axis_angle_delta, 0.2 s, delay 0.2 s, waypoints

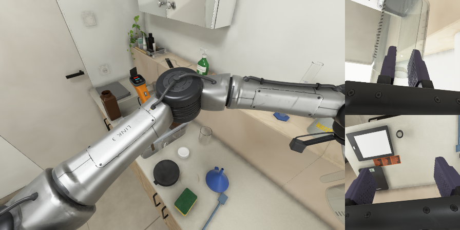R 409 -205 419, -17 1 -99, 0 100 1, 94. L 627 -87 447, 15 -59 -79, 97 24 0, 22. Base. Head 51 43. Camera 212 65 754, 46 57 -68, 78 -63 0

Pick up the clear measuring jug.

right position: 0.0 0.0 0.4; rotation: 0.07 -0.99 0.15 0.2
left position: 0.0 0.1 0.4; rotation: -0.81 -0.45 0.37 1.0; gripper: 0.0
